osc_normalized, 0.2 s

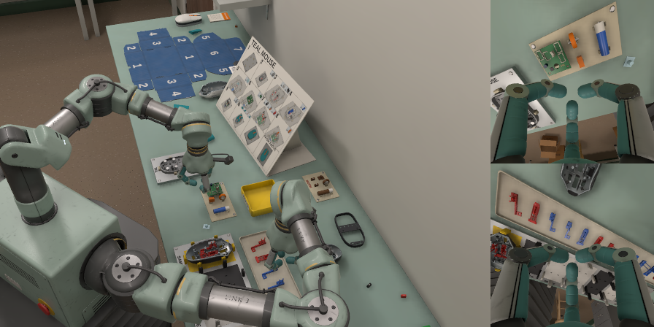R 374 -378 134, 1 0 -100, -65 -76 -1, 13, tips 0 -14 132, 12 7 132, -13 7 133. L 513 -7 64, 1 1 -100, -50 -87 -1, 19, tips 0 18 133, 15 -9 133, -14 -8 132. Base. Camera -284 -684 1175, 60 39 -70, 55 -83 1

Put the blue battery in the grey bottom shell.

[0.000, 0.000, 0.000, 0.000, 0.000, 0.000, 0.82, 0.000, 0.000, 0.000, 0.000, 0.000, 0.000, 0.000, 0.000, 0.000, -0.041, -0.188, -0.001, -0.011, 0.003, -0.103, 0.73, 0.000, 0.000, 0.000, 0.000, 0.000, 0.000, 0.000, 0.000, 0.000, 0.000, 0.000, 0.000]
